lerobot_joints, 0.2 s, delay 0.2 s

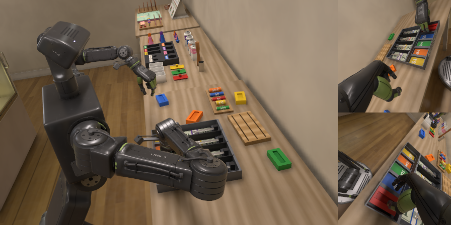R joints 80 43 -99 135 66 -64 21, 282 -77 63, -8 -26 -96, 25 93 -27, 42, tips 16 23 125, 25 85 126, 5 75 126, -10 41 57, -22 41 53. L joints 67 97 -65 121 112 -57 -31, 355 339 182, 0 -1 -100, -63 78 0, 14, tips 15 -26 124, 16 -68 125, 6 -43 74, -10 -41 66, -21 -39 60. Torso joints 453. Base. Camera 64 -896 847, 25 81 -53, 92 -37 -12
{"right_j1.pos": 80.2, "right_j2.pos": 42.7, "right_j3.pos": -99.2, "right_j4.pos": 134.9, "right_j5.pos": 66.5, "right_j6.pos": -63.8, "right_j7.pos": 20.7, "right_grip.pos": 44, "right_thumb_x.pos": 15.5, "right_thumb_y.pos": 22.9, "right_thumb_z.pos": 124.6, "right_index_x.pos": 24.9, "right_index_y.pos": 85.2, "right_index_z.pos": 126.4, "right_middle_x.pos": 5.4, "right_middle_y.pos": 75.5, "right_middle_z.pos": 126.4, "right_ring_x.pos": -9.8, "right_ring_y.pos": 41.3, "right_ring_z.pos": 57.5, "right_little_x.pos": -22.0, "right_little_y.pos": 40.6, "right_little_z.pos": 52.6, "left_j1.pos": 66.5, "left_j2.pos": 96.6, "left_j3.pos": -65.0, "left_j4.pos": 121.3, "left_j5.pos": 111.7, "left_j6.pos": -57.2, "left_j7.pos": -31.3, "left_grip.pos": 15, "left_thumb_x.pos": 15.1, "left_thumb_y.pos": -26.0, "left_thumb_z.pos": 123.9, "left_index_x.pos": 15.6, "left_index_y.pos": -67.6, "left_index_z.pos": 125.0, "left_middle_x.pos": 6.2, "left_middle_y.pos": -43.2, "left_middle_z.pos": 73.9, "left_ring_x.pos": -9.7, "left_ring_y.pos": -40.5, "left_ring_z.pos": 65.8, "left_little_x.pos": -21.1, "left_little_y.pos": -39.5, "left_little_z.pos": 59.7, "t1.pos": 452.8, "forward.pos": 0.0, "left.pos": 0.0, "turn_left.pos": 0.0}

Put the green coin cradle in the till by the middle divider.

{"right_j1.pos": 86.8, "right_j2.pos": 46.4, "right_j3.pos": -94.3, "right_j4.pos": 131.0, "right_j5.pos": 76.4, "right_j6.pos": -65.0, "right_j7.pos": 20.5, "right_grip.pos": 70, "right_thumb_x.pos": 15.5, "right_thumb_y.pos": 6.0, "right_thumb_z.pos": 124.1, "right_index_x.pos": 23.9, "right_index_y.pos": 88.2, "right_index_z.pos": 125.4, "right_middle_x.pos": 6.4, "right_middle_y.pos": 87.6, "right_middle_z.pos": 125.4, "right_ring_x.pos": -9.9, "right_ring_y.pos": 40.4, "right_ring_z.pos": 62.1, "right_little_x.pos": -20.9, "right_little_y.pos": 39.0, "right_little_z.pos": 59.1, "left_j1.pos": 66.5, "left_j2.pos": 96.6, "left_j3.pos": -65.1, "left_j4.pos": 121.4, "left_j5.pos": 111.5, "left_j6.pos": -57.1, "left_j7.pos": -31.2, "left_grip.pos": 15, "left_thumb_x.pos": 15.1, "left_thumb_y.pos": -25.9, "left_thumb_z.pos": 123.9, "left_index_x.pos": 15.5, "left_index_y.pos": -67.4, "left_index_z.pos": 125.0, "left_middle_x.pos": 5.8, "left_middle_y.pos": -43.9, "left_middle_z.pos": 74.0, "left_ring_x.pos": -9.7, "left_ring_y.pos": -40.5, "left_ring_z.pos": 65.8, "left_little_x.pos": -20.9, "left_little_y.pos": -39.5, "left_little_z.pos": 59.8, "t1.pos": 453.5, "forward.pos": 0.0, "left.pos": 0.1, "turn_left.pos": 0.0}
